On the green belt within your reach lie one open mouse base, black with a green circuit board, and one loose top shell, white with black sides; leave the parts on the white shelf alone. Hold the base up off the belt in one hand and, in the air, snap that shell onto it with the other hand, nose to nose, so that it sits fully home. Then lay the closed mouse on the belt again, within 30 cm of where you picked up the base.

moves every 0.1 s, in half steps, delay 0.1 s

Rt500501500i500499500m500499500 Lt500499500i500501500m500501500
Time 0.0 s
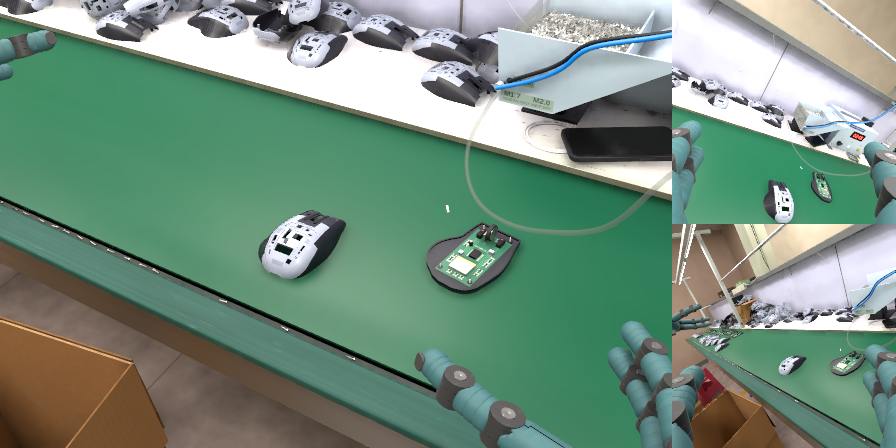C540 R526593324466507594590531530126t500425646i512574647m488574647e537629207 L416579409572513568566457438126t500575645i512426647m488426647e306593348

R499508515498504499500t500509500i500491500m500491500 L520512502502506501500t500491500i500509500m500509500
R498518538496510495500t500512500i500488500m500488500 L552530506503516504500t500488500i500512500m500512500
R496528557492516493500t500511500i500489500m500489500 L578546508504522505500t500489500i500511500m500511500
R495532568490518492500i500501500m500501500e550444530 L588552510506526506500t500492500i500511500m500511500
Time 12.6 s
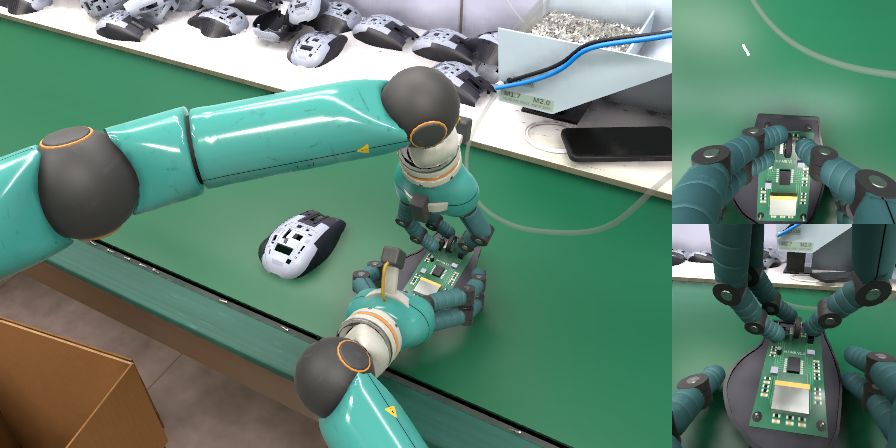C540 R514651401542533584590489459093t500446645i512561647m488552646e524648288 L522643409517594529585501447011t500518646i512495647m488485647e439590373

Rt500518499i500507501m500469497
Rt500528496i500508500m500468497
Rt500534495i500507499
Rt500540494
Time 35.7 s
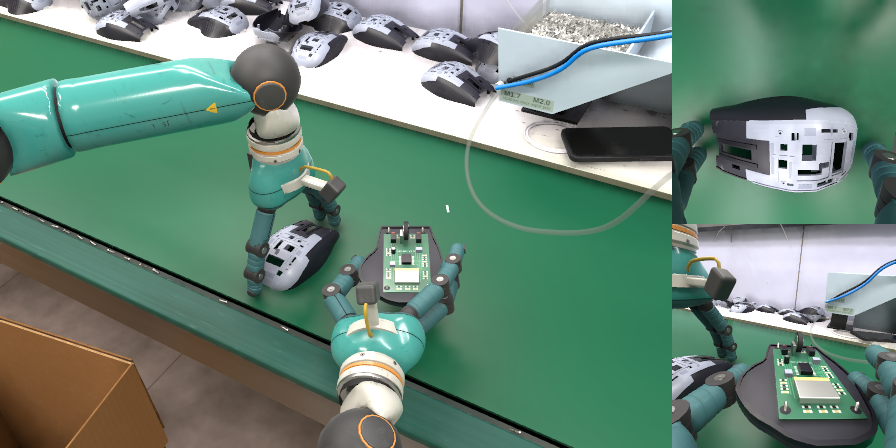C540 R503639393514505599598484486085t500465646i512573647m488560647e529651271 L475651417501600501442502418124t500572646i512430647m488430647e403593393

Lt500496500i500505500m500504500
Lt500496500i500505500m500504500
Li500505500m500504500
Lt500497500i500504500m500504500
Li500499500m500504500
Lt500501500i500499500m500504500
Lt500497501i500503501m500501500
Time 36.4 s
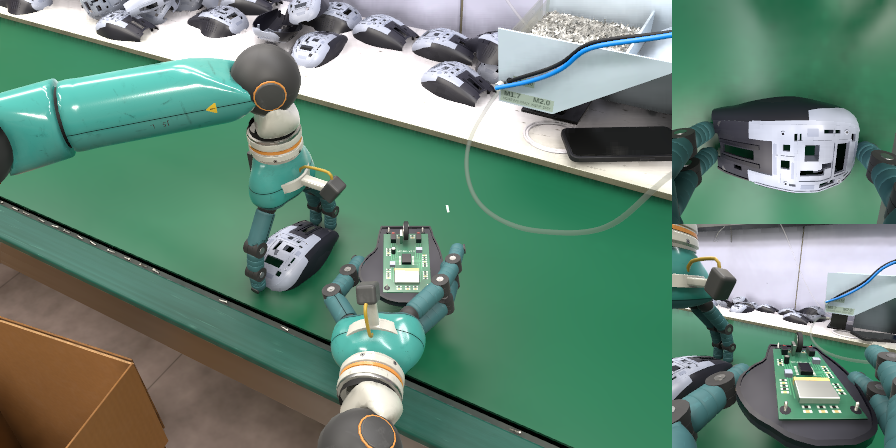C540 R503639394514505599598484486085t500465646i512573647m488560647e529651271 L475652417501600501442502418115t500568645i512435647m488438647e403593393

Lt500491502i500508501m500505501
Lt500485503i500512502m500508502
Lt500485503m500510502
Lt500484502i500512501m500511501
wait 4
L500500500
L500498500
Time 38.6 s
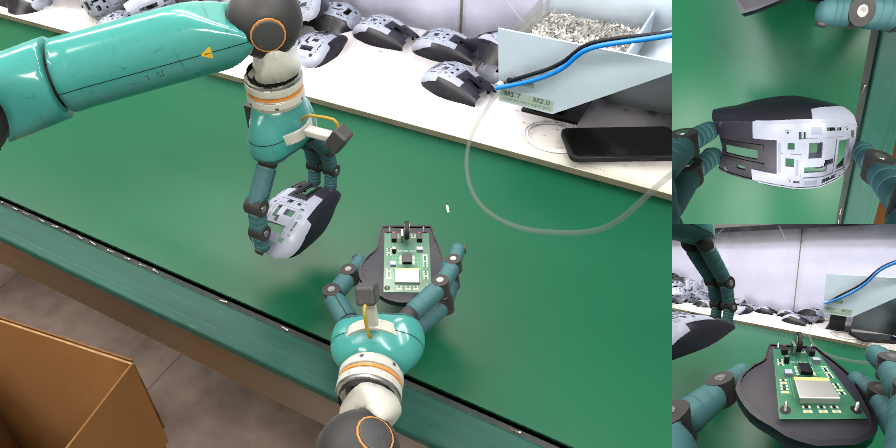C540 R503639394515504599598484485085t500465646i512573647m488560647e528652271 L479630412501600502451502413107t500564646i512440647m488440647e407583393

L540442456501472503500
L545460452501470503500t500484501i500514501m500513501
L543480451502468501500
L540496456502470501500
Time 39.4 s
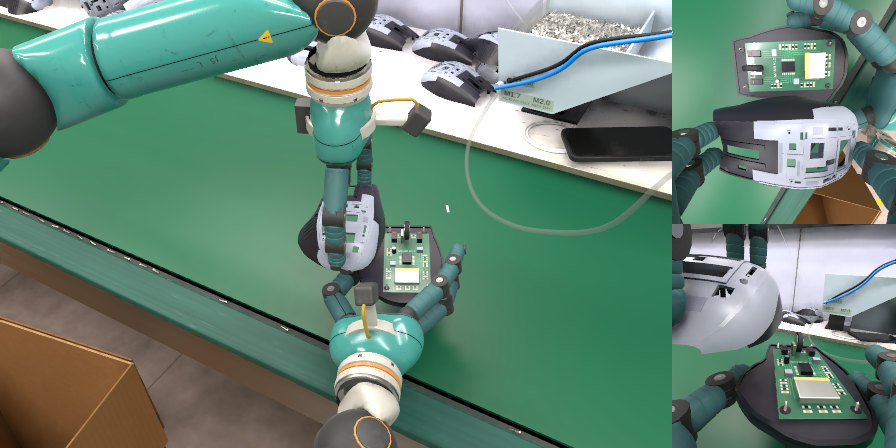C540 R503639394516504599598484485085t500465646i512573647m488560647e528653271 L494622395498600503487503401106t500564645i512441646m488442647e422578386

L505502496500496500500
R499500502
L500500500
L502500501
L509500500
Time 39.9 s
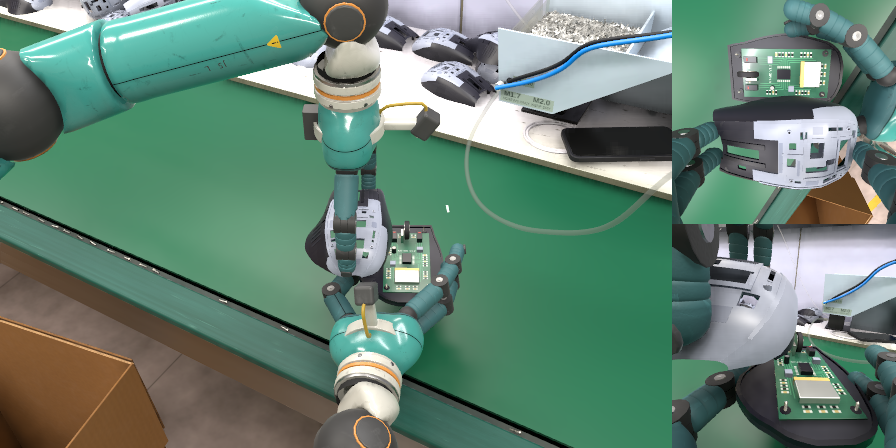C540 R503639394516504599598484485085t500465646i512573647m488560647e528653271 L495622395498600503489503401106t500564645i512441646m488442647e423578385

L518502501497500501500
L529502502495500502500
L537504504492500502500
L539508503493500501500
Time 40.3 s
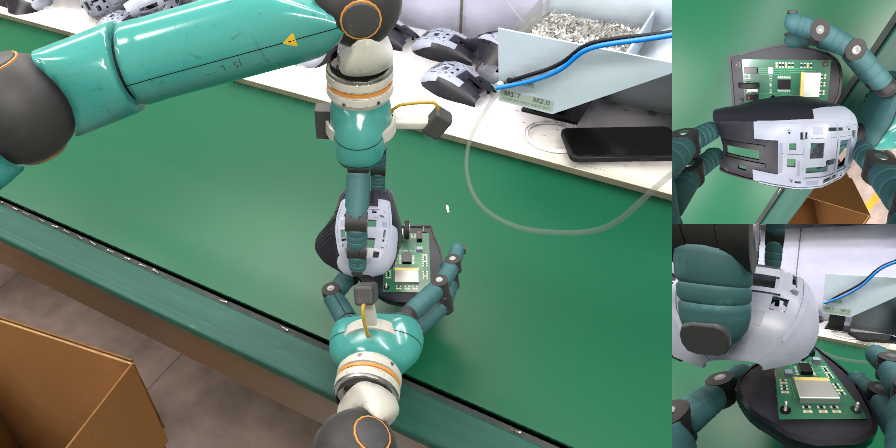C540 R503639394516504599598484485085t500465646i512573647m488560647e528653271 L500623395497600500489500401106t500564645i512441646m488442647e430577380

L535512503493498501500
L526518503
L518522501
L511524501
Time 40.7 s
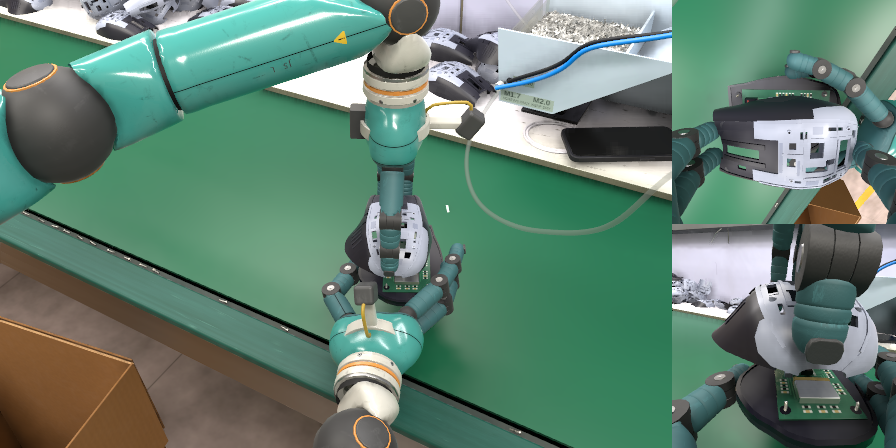C540 R503639394516504599598484485085t500465646i512573647m488560647e528653271 L506626395496600496490495401106t500564645i512441646m488442647e439578374

L506520501
hold
hold
hold
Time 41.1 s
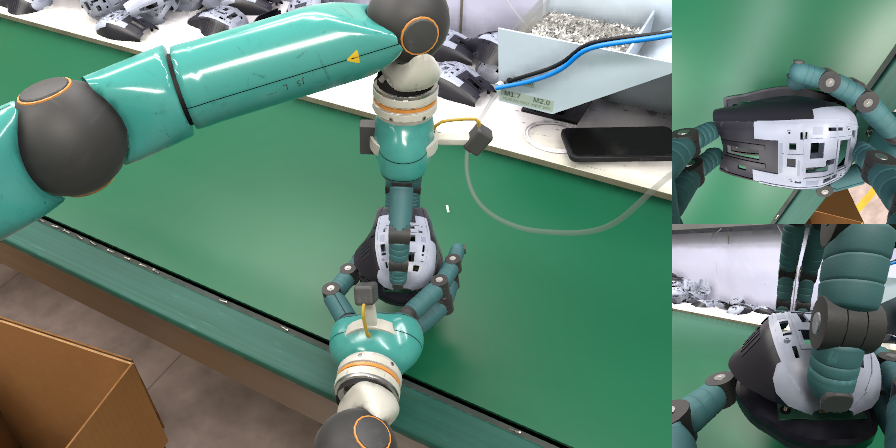C540 R503639394516504599598484485085t500465646i512573647m488560647e528653271 L507629396496600496490496401106t500564645i512441646m488442647e439579373

L503504499498500499500
L505510498
L505512498
L504512497
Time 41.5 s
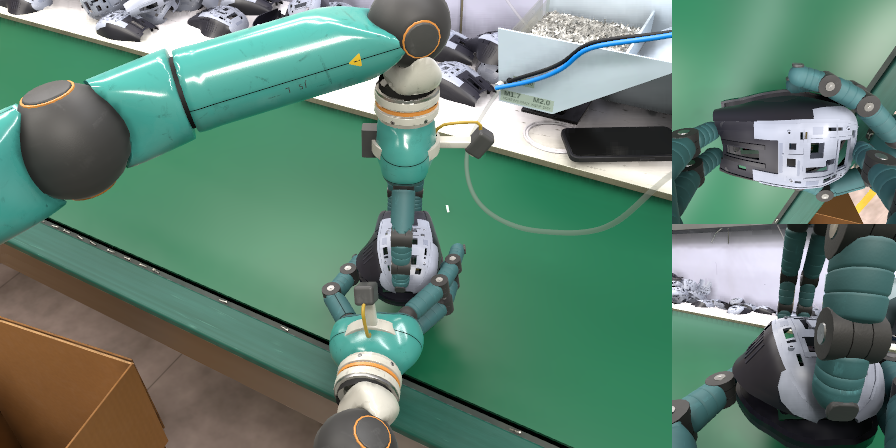C540 R503639394516504599598484485085t500465646i512573647m488560647e528653271 L508631395497600495490495401106t500564645i512441646m488442647e440580372

L503510499
L503510499
L503508499
L500506500498500499500
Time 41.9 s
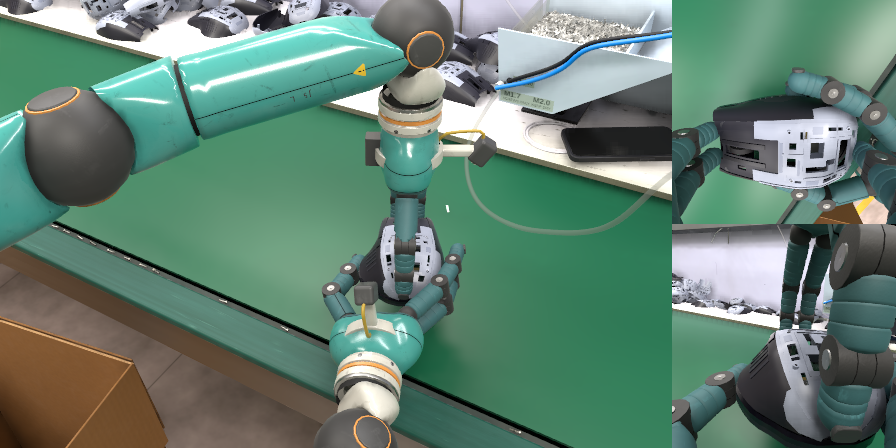C540 R503639394516504599598484485085t500465646i512573647m488560647e528653271 L509633395497600495490495401098t500560646i512444647m488445647e441581372

Lt500485501i500512501m500510501
hold
L500504500
hold
Lt500488501i500509501m500508501
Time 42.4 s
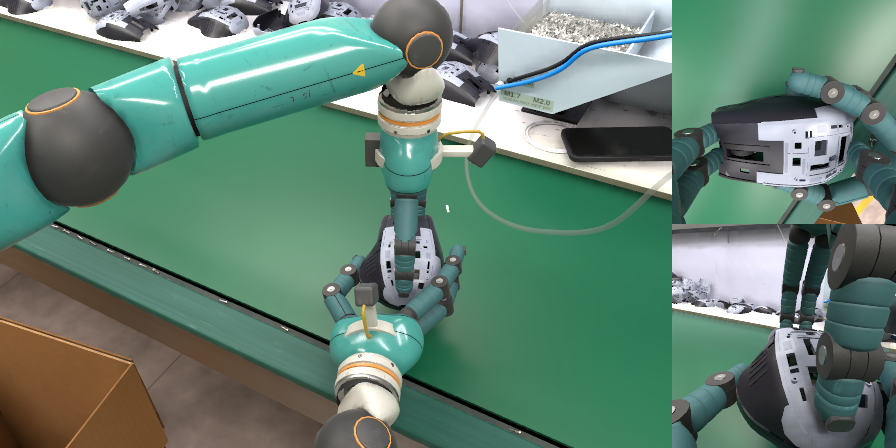C540 R503639394516504599598485485085t500465646i512573647m488560647e528653271 L509633395497600495490494401097t500560646i512445647m488446647e441581372

Lt500496500i500503500m500503500
Lt500501500i500499500m500499500
Lt500502500i500498500m500498500
L500502500t500503500i500497500m500496500
L500496500t500503500i500496500m500495500
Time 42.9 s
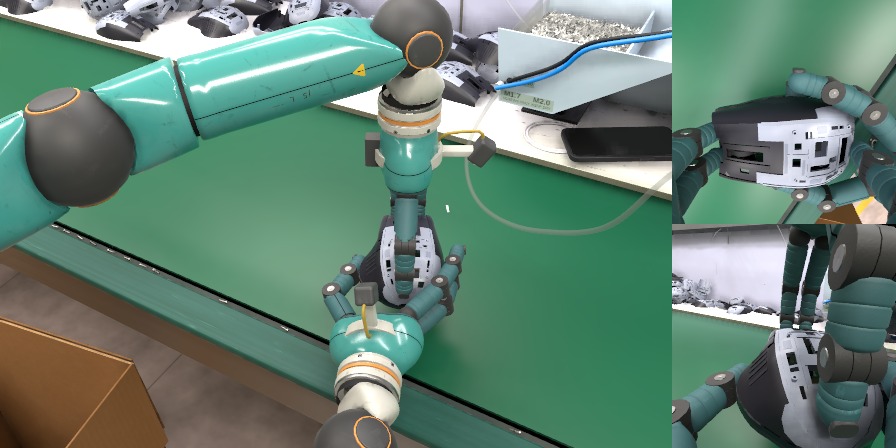C540 R503639394516504599598485485085t500465646i512573647m488560647e528653271 L509633395497600495490494401103t500563645i512443646m488444647e441581372

L500486500t500507500i500490500m500489500
L500478500
L500472500t500502500i500495500m500495500
L499470497t500498500
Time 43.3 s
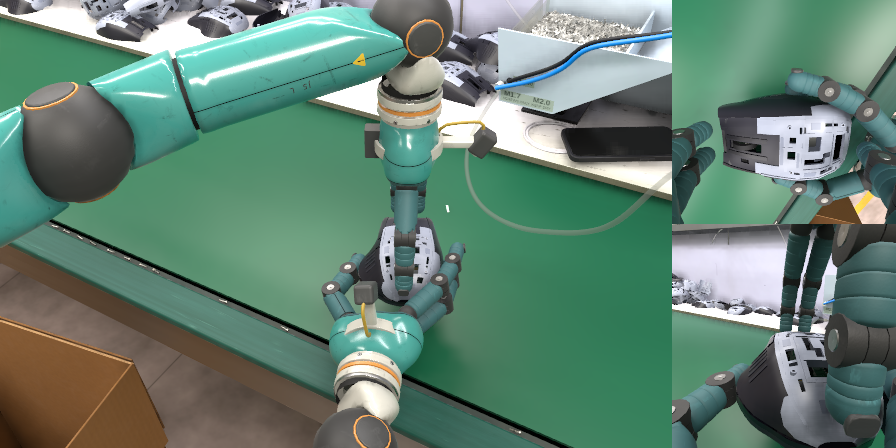C540 R503639394516503599598484485085t500465646i512573647m488560647e528653271 L509628395497600495490494401119t500569645i512433647m488434647e441578371

L499472497
L500482500
hold
hold
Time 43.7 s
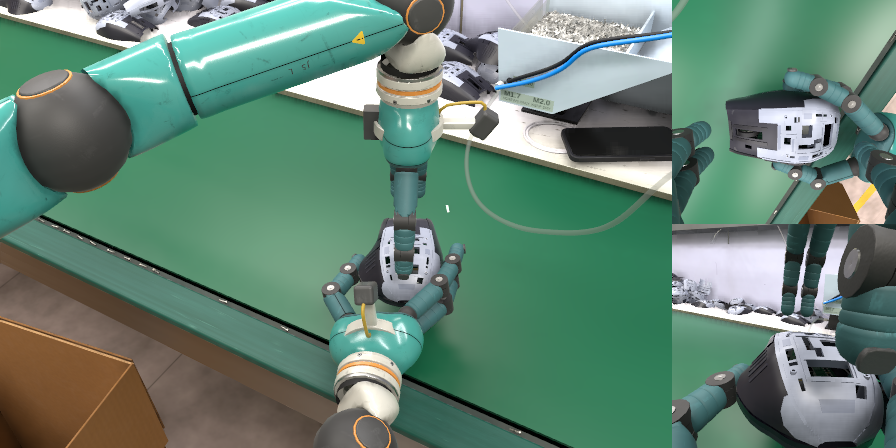C540 R503639394516504599598484485085t500465646i512573647m488560647e528653271 L509625395497600495490494401116t500567645i512433647m488434647e442576370

L492500502493492492500t500496500i500504500m500503500
L485496503484482484500t500488500i500512500m500511500
L477492508478478481500i500512500m500511500
L479492505478478481500t500492500i500512500m500511500
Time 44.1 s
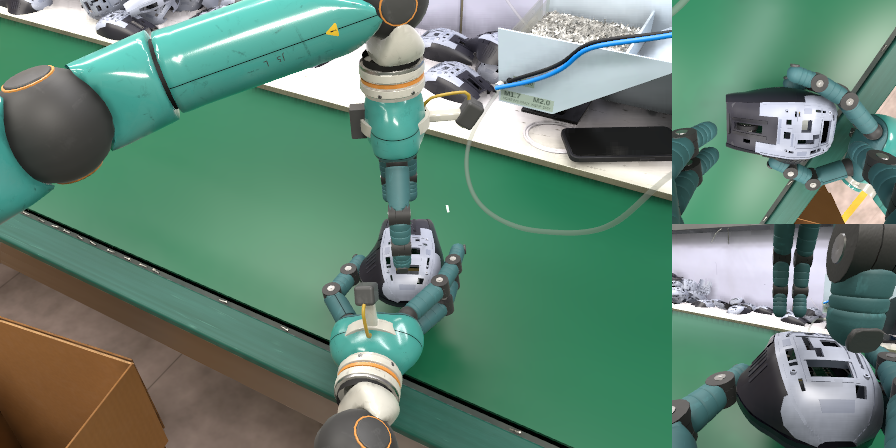C540 R503639394516504599598484485085t500465646i512573647m488560647e528653271 L506624396507599485499485401098t500557645i512443647m488443647e433579379

L478494502477476480500t500495500i500512500m500511500
L477496504478476479500t500496500i500510500m500511500
L477498505478478479500t500495500i500505500m500504500
L477500504477478480500t500493500i500503500m500504500
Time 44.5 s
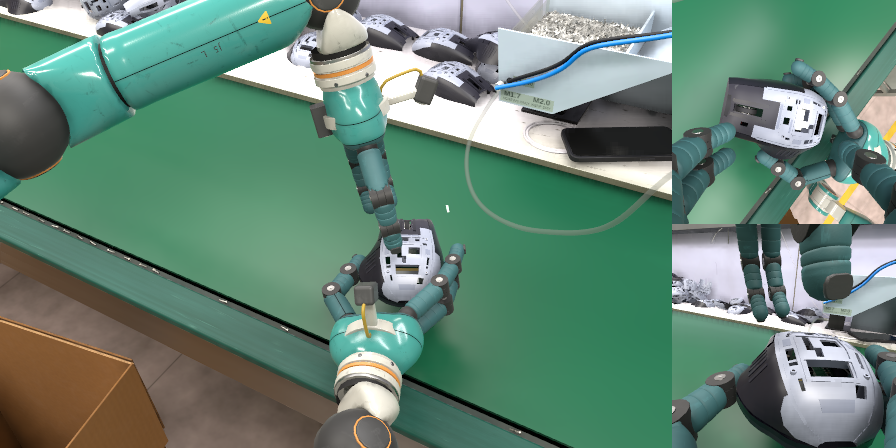C540 R503639394516504599598484485085t500465646i512573647m488560647e528653271 L502623396525593472512469406081t500552645i512454647m488454647e418585388

L477502504477476480500t500501500i500503500m500502500
L479504505477476480500t500497501i500507500m500506500
L477504504477478480500t500497500i500501500m500501500
L477504504478478481500t500497500i500501500m500501500
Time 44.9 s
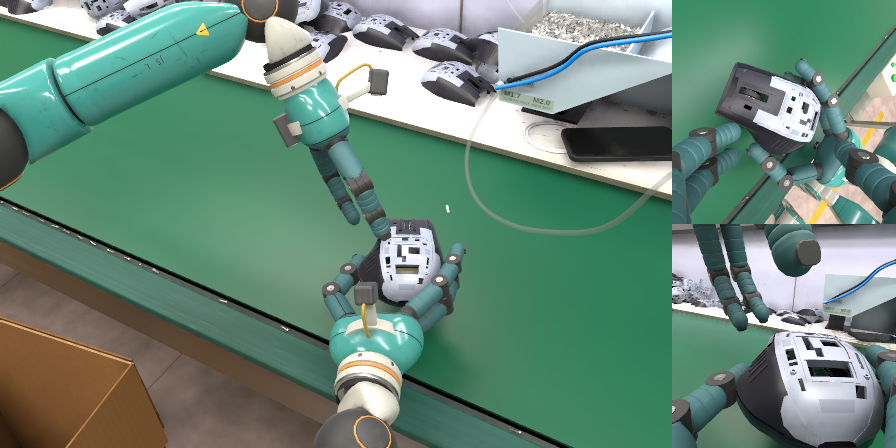C540 R503639394516504599598484485085t500465646i512573647m488560647e528653271 L498623396542584464522453415075t500549646i512458647m488457647e408592392

L477506504479476480500t500492499i500503499m500505499
L477508504478476479500t500498500i500498500m500499500
L478508502477478480500m500498500e440554497
L478508502477478480500
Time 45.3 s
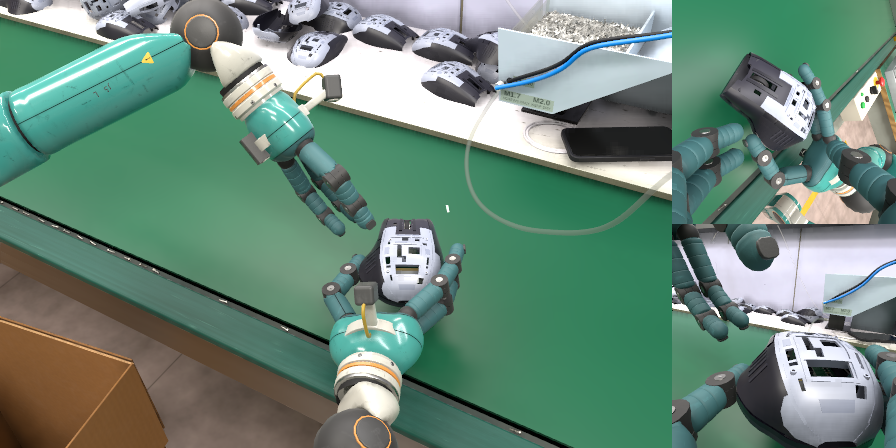C540 R503639394516504599598484485085t500465646i512573647m488560647e528653271 L494624397562568460527434430070t500544646i512458646m488458647e390604394

L481510501478478479500
L481512501479478480500
L481514501478476481500
L484514500477476480500
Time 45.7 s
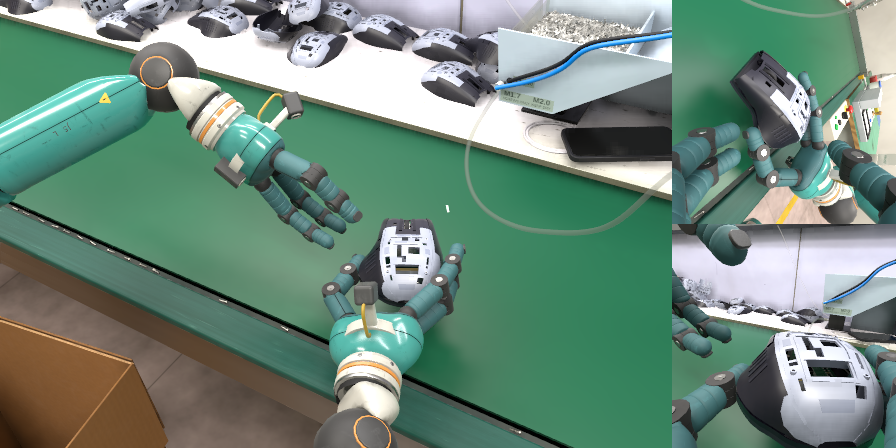C540 R503639394516504599598484485085t500465646i512573647m488560647e528653271 L490626397577551463528420447071t500545646i512456647m488456647e378615391

L485516499478478479500
L488518498478478479500
L489520496478476479500
L491520495478476481500
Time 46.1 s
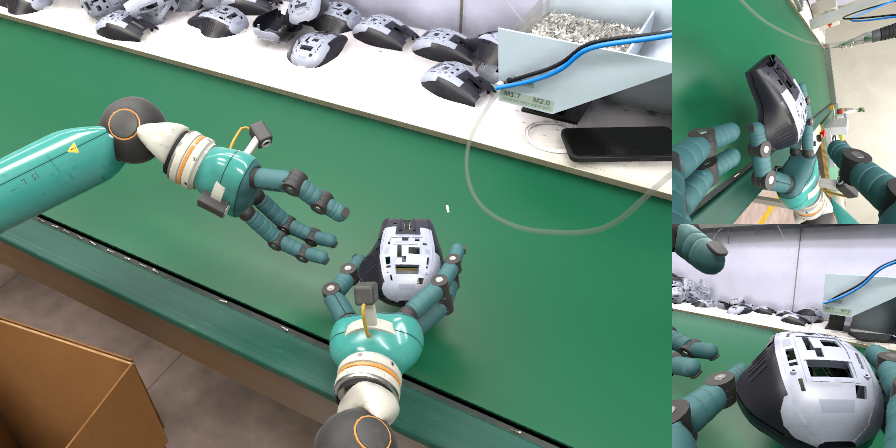C540 R503639394516504599598484485085t500465646i512573647m488560647e528653271 L487629397590532470522408466071t500545646i512456647m488456647e368625385

L491522495478478481500
L494520494478478479500
L494522494479478480500
L497520494480478482500
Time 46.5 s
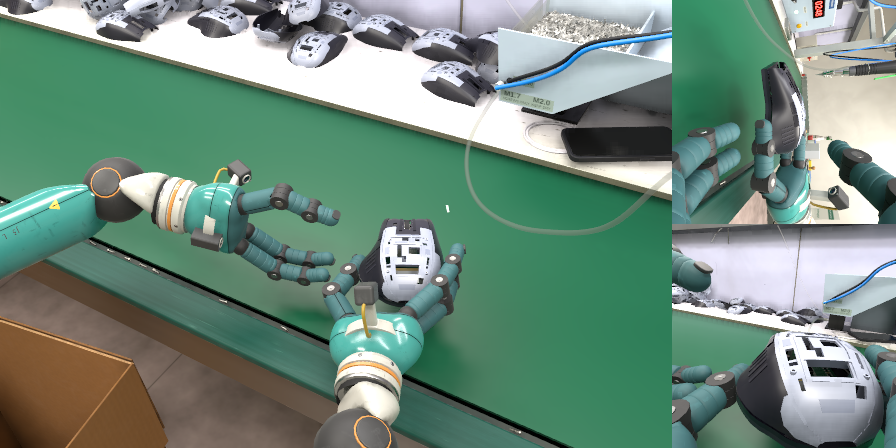C540 R503639394516504599598484485085t500465646i512573647m488560647e528653271 L486633396597515482512402485071t500545646i512456647m488456647e361636377

L505516496482482483500
L511512497485486485500
L508508498490490492500
hold
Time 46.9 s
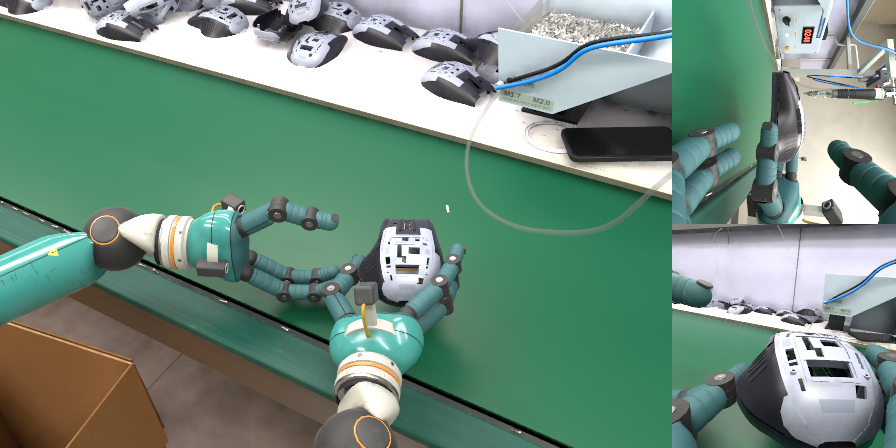C540 R503639394516504599598484485085t500465646i512573647m488560647e528653271 L487635396600504492504400496071t500545646i512456647m488456647e361643371

L501500498500500500500
hold
hold
L516500500t500497500i500503500m500503500
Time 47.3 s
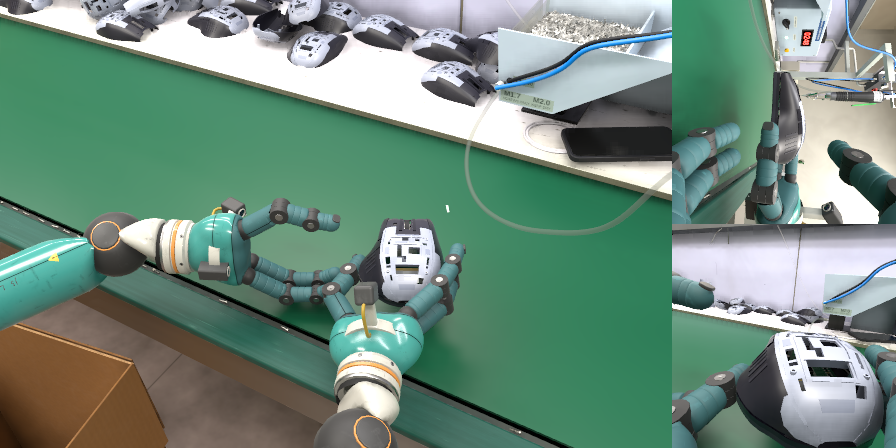C540 R503639394516504599598484485085t500465646i512573647m488560647e528653271 L487635396600504492504400496071t500545646i512456647m488456647e361643371

L535500499
L549498497i500502500
L552498497t500496500i500504500m500503500
L550498496t500500499i500501500m500501500
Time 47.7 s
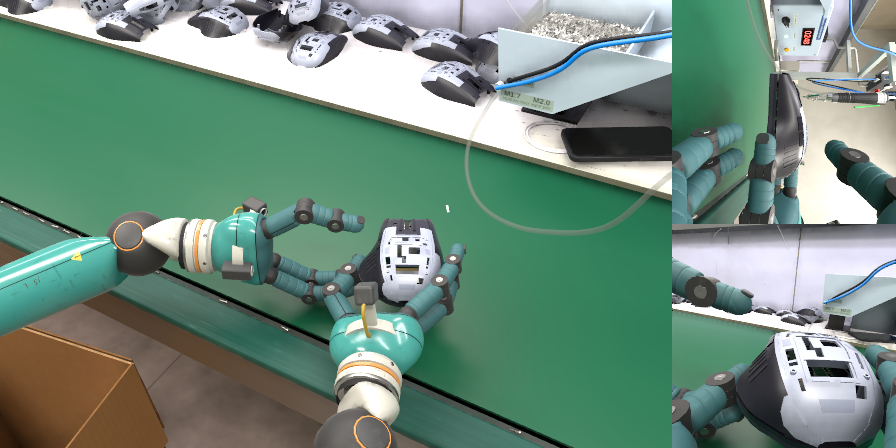C540 R503639394516504599598484485085t500465646i512573647m488560647e528653271 L496635395600504492504400496066t500542646i512459647m488459647e369642373

L543500496t500501500
L536498497i500499500m500499500
L529498498
L517500498
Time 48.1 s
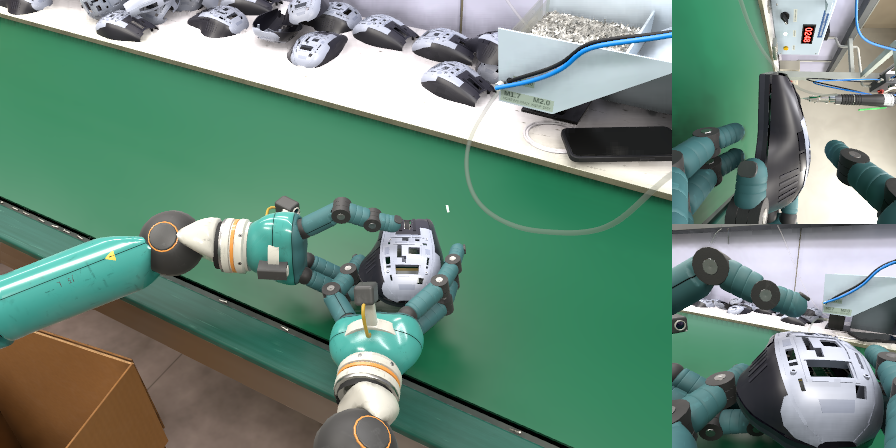C540 R503639394516504599598484485085t500465646i512573647m488560647e528653271 L505634394600504492504400496066t500543646i512460647m488459647e376642375

hold
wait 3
Lt500496500i500504500m500504500
Lt500495500i500505500m500505500
Lt500495500i500505500m500505500
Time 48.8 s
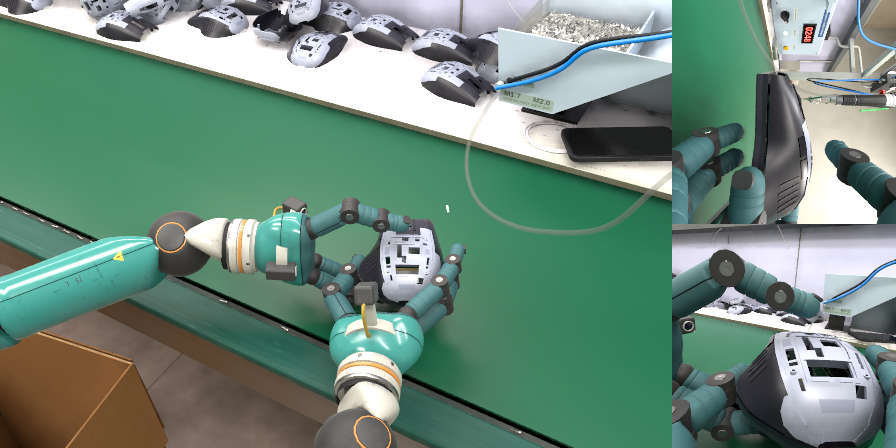C540 R503639394516504599598484485085t500465646i512573647m488560647e528653271 L505634394600504492504400496063t500541646i512461647m488461647e377642375

Lt500495500i500505500m500505500
Lt500495500i500505500m500505500
Lt500495500i500505500m500505500
Lt500495500i500505500m500505500
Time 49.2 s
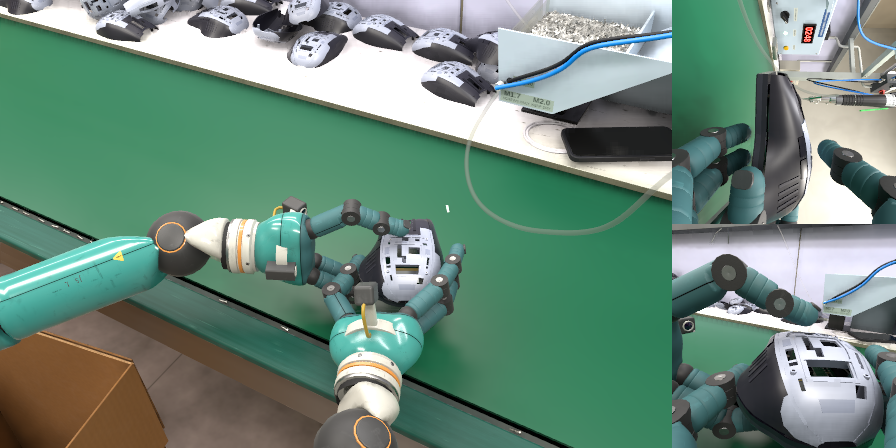C540 R503639394516504599598484485085t500465646i512573647m488560647e528653271 L505634394600504492504400496051t500535646i512467647m488466647e377642375

Lt500495500i500505500m500505500
Lt500494500i500505500m500506500
Lt500494500i500505500m500506500
Lt500494500i500505500m500506500
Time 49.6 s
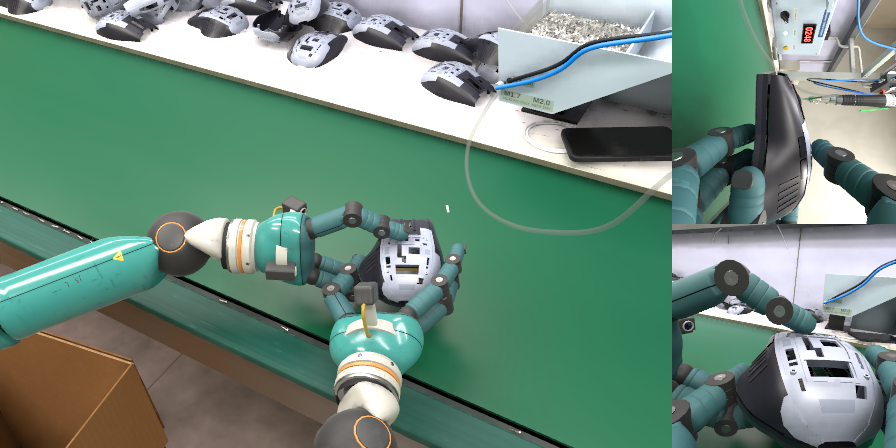C540 R503639394516504599598484485085t500465646i512573647m488560647e528653271 L505634394600504492504400496039t500529646i512473647m488473647e377642375

Lt500500499i500505500m500506500
Lt500495498i500503499m500504499
Lt500480493i500513496m500514495
Lt500464484i500524491m500525490
Lt500456474i500533485m500534484
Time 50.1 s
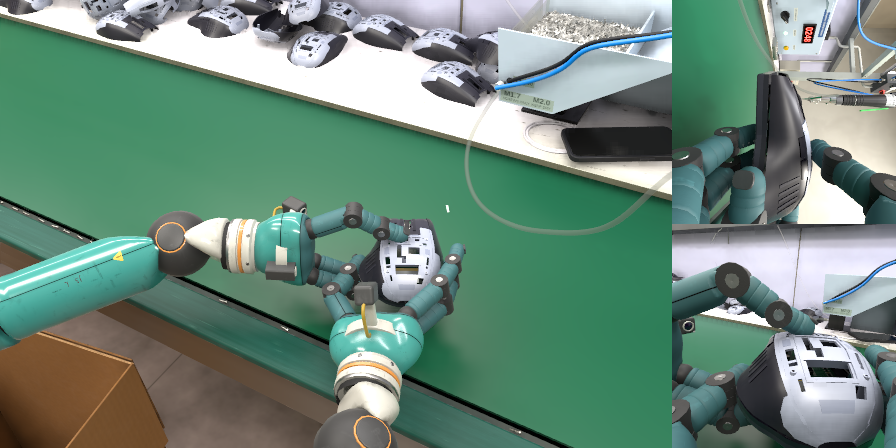C540 R503639394516504599598484485085t500465646i512573647m488560647e528653271 L505634394600504492504400496033t500526645i512476646m488476647e377642375

Li500533485m500534484
Li500534484m500536483
Lt500459476
hold
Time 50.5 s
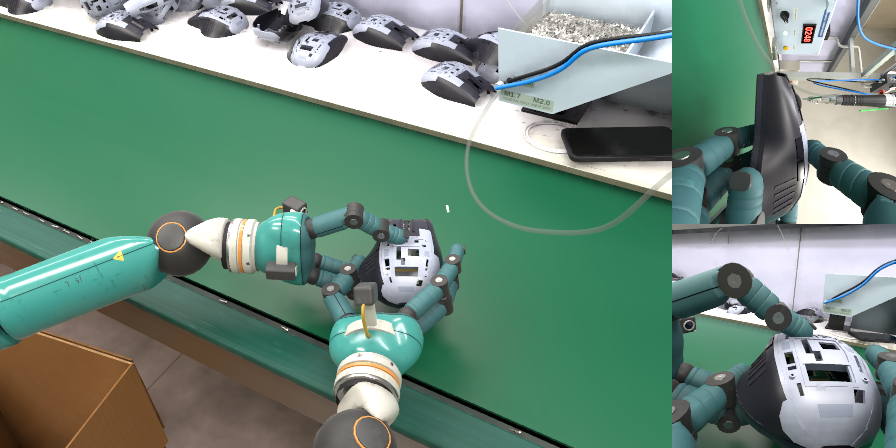C540 R503639394516504599598484485085t500465646i512573647m488560647e528653271 L505634394600504492504400496030t500524644i512477646m488476646e377642375

hold
hold
hold
hold
hold
Li500534484
hold
hold
hold
hold
hold
hold
hold
Lt500460477
hold
hold
hold
hold
hold
hold
hold
Lm500536482
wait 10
Lt500463481i500531486m500533485
Lt500482494i500515495m500516495
Lt500501500i500500501m500500501
Lt500501500i500498500m500498500
Lt500502500i500497500m500497500
Lt500502499i500496499m500496499
Lt500509500i500490500m500490500
